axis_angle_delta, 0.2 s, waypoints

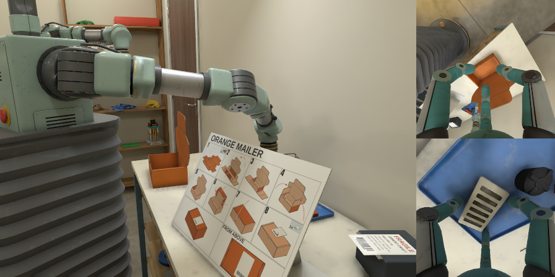R 597 -390 27, 2 -5 -100, -100 10 -2, 92, tips 0 -54 147, 47 27 147, -47 27 147. L 477 245 360, 0 -1 -100, 67 74 0, 46, tips 0 31 146, 27 -15 146, -27 -16 147. Base. Camera -291 -837 451, 75 62 -23, 63 -78 -2

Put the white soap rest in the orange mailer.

right position: 0.0 0.0 -0.5; rotation: -0.43 -0.90 -0.02 0.1; gripper: 9.2; thumb: 0.0 0.0 0.0; index: 0.0 0.1 0.0; middle: 0.0 0.1 0.0
left position: 0.0 0.0 0.0; rotation: -1.00 -0.02 0.05 0.1; gripper: 4.7; thumb: 0.0 0.0 0.0; index: 0.0 0.0 0.0; middle: 0.0 0.0 0.0
base: 0.0 0.0 0.0
